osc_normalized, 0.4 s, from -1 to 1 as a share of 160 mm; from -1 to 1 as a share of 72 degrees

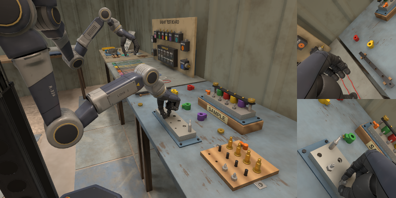R 478 -72 45, 0 1 -100, 93 37 0, 2, tips 15 34 124, 17 57 126, 7 45 63, -10 41 57, -22 41 51. L 438 347 251, 0 0 -100, -98 18 0, 39, tips 15 -20 124, 21 -75 125, 4 -74 125, -12 -75 122, -27 -77 109. Base. Camera 204 -688 425, 28 87 -41, 94 -33 -5

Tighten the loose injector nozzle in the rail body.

[0.003, 0.002, 0.000, -0.003, 0.004, -0.579, 1.00, 0.000, 0.000, 0.000, 0.000, 0.000, 0.000, 0.000, 0.000, 0.000, 0.000, 0.000, 0.000, 0.000, 0.000, 0.000, 0.000, 0.000, 0.000, 0.000, 0.000, 0.000, 0.18, 0.000, 0.000, 0.000, 0.000, 0.000, 0.000, 0.000, 0.000, 0.000, 0.000, 0.000, 0.000, 0.000, 0.000, 0.000, 0.000, 0.000, 0.000]
